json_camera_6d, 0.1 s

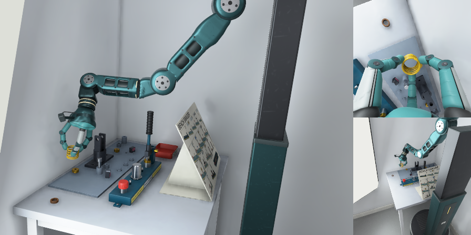R -371 112 1150, -37 91 19, -38 -34 86, 38, tips 0 -29 153, 22 13 152, -25 14 152. Base. Camera 563, 8 -97 -25
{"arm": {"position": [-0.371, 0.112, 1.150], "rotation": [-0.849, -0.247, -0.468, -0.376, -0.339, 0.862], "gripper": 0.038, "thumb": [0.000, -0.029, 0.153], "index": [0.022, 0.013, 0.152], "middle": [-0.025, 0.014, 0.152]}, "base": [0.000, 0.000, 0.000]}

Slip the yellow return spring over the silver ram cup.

{"arm": {"position": [-0.354, 0.119, 1.154], "rotation": [-0.680, -0.182, -0.710, -0.610, -0.396, 0.686], "gripper": 0.023, "thumb": [0.000, -0.017, 0.148], "index": [0.010, 0.008, 0.148], "middle": [-0.010, 0.009, 0.147]}, "base": [0.000, 0.000, 0.000]}
